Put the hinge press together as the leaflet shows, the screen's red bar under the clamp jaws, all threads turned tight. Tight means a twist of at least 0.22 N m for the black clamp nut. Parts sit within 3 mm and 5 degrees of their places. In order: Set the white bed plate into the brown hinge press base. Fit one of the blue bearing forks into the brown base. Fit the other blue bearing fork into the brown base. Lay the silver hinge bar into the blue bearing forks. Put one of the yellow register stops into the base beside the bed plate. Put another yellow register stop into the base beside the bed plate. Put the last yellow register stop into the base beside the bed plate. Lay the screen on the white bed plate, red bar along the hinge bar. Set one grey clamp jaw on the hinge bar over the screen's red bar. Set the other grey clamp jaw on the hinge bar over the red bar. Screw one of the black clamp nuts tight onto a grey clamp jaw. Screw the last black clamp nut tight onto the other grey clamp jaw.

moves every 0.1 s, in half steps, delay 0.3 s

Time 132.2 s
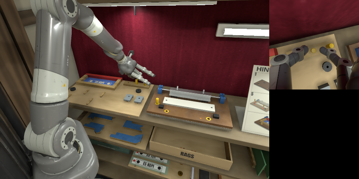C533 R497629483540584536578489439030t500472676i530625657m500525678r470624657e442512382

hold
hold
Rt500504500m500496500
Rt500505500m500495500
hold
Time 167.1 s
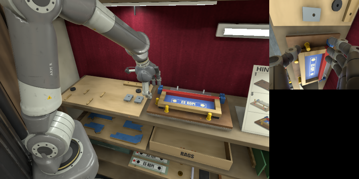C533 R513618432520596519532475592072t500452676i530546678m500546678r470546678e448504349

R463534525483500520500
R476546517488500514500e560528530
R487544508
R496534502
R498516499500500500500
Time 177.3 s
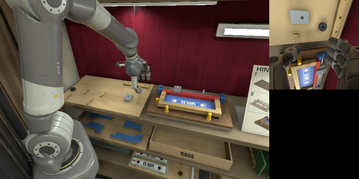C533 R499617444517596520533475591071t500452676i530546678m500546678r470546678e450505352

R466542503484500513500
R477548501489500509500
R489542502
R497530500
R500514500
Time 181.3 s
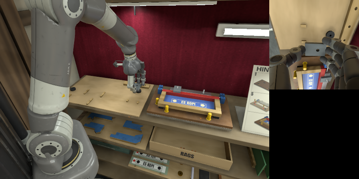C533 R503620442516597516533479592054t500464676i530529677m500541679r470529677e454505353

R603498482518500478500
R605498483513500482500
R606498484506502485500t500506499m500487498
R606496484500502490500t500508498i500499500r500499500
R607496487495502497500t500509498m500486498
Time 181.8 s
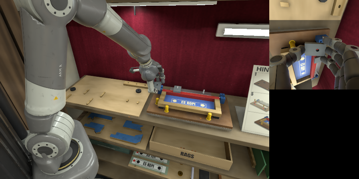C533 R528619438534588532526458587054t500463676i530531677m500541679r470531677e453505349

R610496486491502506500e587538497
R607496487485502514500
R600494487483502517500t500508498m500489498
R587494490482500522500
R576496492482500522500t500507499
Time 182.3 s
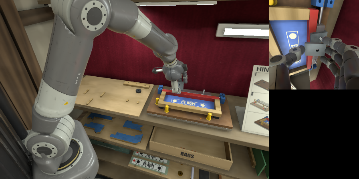C533 R558617434536589528527461588054t500463676i530530677m500540679r470530677e471511349

R568498494485500519500i500501500m500489498
R561498493486500517500t500506499r500501500
R553496493487502515500
R544498496490502515500
R538498497492500511500m500487498
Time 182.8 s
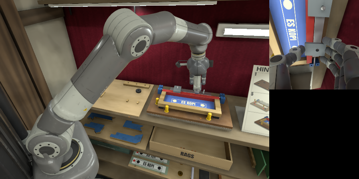C533 R579617431517598513532482593054t500463676i530530677m500541679r470530677e494528356

R538498495490500510500t500507499
R534504497490500510500t500508498i500499500r500499500
R526514501493500507500
R517516500495500504500m500488498
Rt500507499m500489498
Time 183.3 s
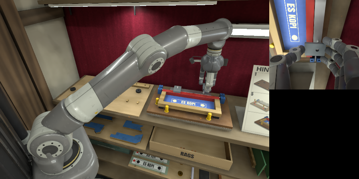C533 R592616430502600503534497594054t500463676i530531677m500540679r470531677e508553373

hold
Rt500506499i500501500m500490498r500501500
hold
R494500501t500506499
R481500506502500501500m500488498
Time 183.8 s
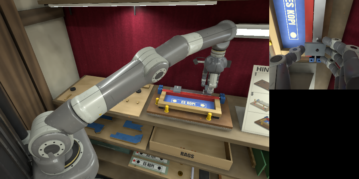C533 R594619430501600500534499594054t500463676i530530677m500540679r470530677e510560377

R473502508503502502500t500507499
R478504507m500487497
R488506504t500508498i500499500
R496508502
R499514502m500489498
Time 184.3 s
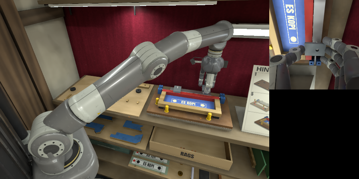C533 R589619431500600501535499594054t500463676i530531677m500540679r470531677e508554374

R500520500
R500524500
R498524499m500487498r500499500
R500518500
hold
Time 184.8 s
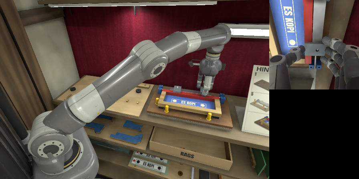C533 R589623431500600502535499594054t500463676i530530677m500540679r470531677e508553373

Rm500488498
hold
hold
hold
hold
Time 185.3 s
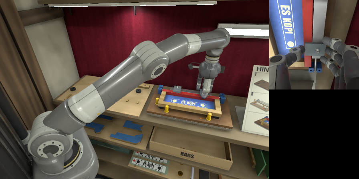C533 R589626431500600502535499594054t500463676i530530677m500540679r470530677e509554373

hold
hold
hold
Rt500506499i500501500m500489498
hold
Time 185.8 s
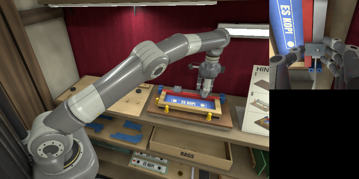C533 R589626431500600502535499594054t500463676i530530677m500540679r470530677e509554373

hold
Rt500507499m500487498
hold
hold
hold
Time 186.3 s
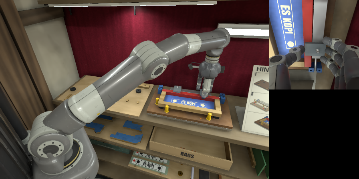C533 R589626431500600502535499594054t500463676i530531677m500540679r470530677e509554373

R500500497t500505499m500493499
Rt500501500m500498500
R500500500t500499500i500501500m500501500r500501500
Rt500497500i500503500m500502500r500503500
Rt500496500i500504500m500503500r500504500
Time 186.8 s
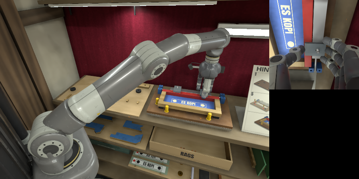C533 R589626431500600502535499594055t500463676i530531677m500541679r470530677e509554372

Rt500494500i500508500m500505500r500508500
Rt500492499i500511500m500508499r500512500
Rm500504499
Rt500496500m500499500r500507501
Rm500496500
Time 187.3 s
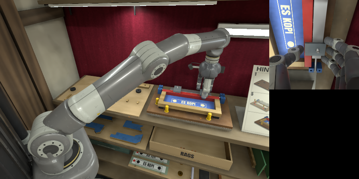C533 R589626431500600502535499594067t500457676i530538678m500546679r470537677e509554372

R500494500i500502501
R497474500500498500500
R496462499
R497474500
Re491492509
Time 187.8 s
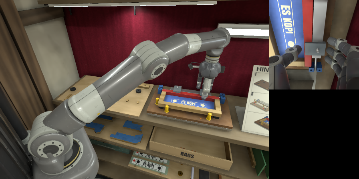C533 R589625431500600502535499594070t500453676i530544678m500545679r470545678e509554373

R500502500500500500500e488490514
Re485488519
Re489492516
Re490496515
Re490498515
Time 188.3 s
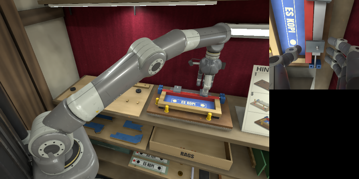C533 R588621431500600502534498594069t500453676i530545678m500545678r470545678e506551375

R494496501501498498500t500504500i500496500m500496500r500496500e488488514
R474478506502488494500t500511500i500490500m500489500r500495500
R450462509502478490500t500506500i500495500m500495500r500495500
R432468514505472486500t500505500i500495500m500494500r500495500
R428490516505470486500t500504500i500496500m500496500r500495500
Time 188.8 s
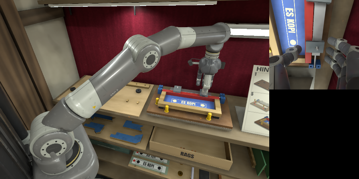C533 R587620432501600502532498595066t500454676i530543678m500543679r470543678e503549378

R423500517504468483500t500502500i500499500m500499500r500499500
R414498518505464482500t500506499i500497499m500497499r500498499
R406498520505462482500t500503499
R406500520505460482500t500506498i500496499m500496499r500496499
R406502520507460480500t500499500i500499500m500500501r500498500
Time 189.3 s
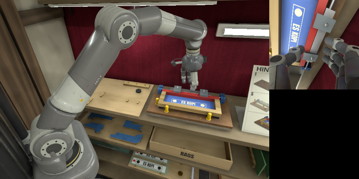C533 R568616436514599509503491600051t500461676i530536678m500536679r470537678e486526370

R404500519507460480500m500501500
R404500519505460482500t500498501
R406500520504460483500
R405500521503458482500
R403500520501458484500
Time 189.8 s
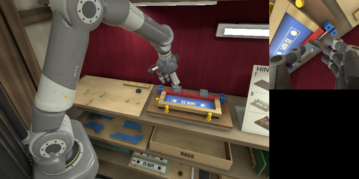C533 R542615442527594522463489592047t500464675i530534678m500534678r470535678e465511361

R400502521501458484500
R400502521500458486500
R399500522499458487500
R401500523498456489500
R401500523496456488500
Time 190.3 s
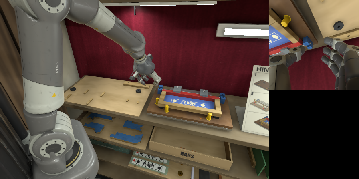C533 R515616448531588536429496570048t500463676i530534678m500535678r470534678e447504353

R398500524495458489500
R398500524492458490500
R400500525491458491500
R400500525491458491500
R400500525489456492500
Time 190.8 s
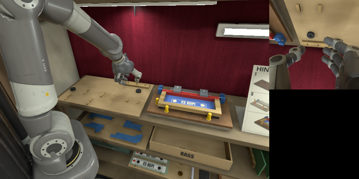C533 R487615454525586545407508536048t500463676i530534678m500535678r470534678e435502349

R400500525487456494500
R402500525486458495500
R405500524485458494500
R404500526483458496500
R407500525481458496500
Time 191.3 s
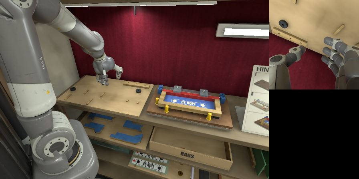C533 R456615461513590543402519490048t500463676i530534678m500535678r470534678e431502349

R410500525481460496500
R408500524481460496500
R407500525481460496500
R408500526481460496500
R408500526480460498500
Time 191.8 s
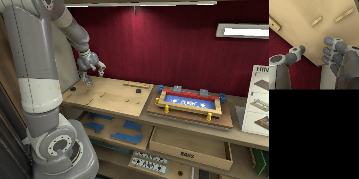C533 R432615467504595531414519453048t500463676i530534678m500535678r470534678e437504357

R410500525481460496500
R411502523481462496500
R417510520482464497500
R431522518485470497500
R448538512490478498500
